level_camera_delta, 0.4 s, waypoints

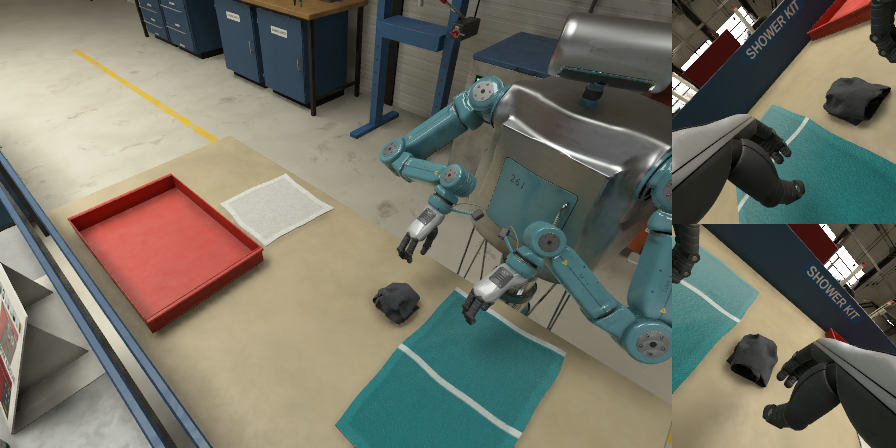R 220 751 711, -4 100 -2, -85 -5 -53, 37, tips 15 21 124, 21 73 125, 4 73 125. L 334 749 528, -4 100 -2, 84 5 53, 36, tips 15 -21 124, 21 -72 125, 4 -72 125. Base. Camera 1675, 0 67 74, 100 -1 0

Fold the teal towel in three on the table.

R501500500500500500499t500499500i500500500m500500500 L501500500500500500499t500500500i500500500m500500500 B448531615
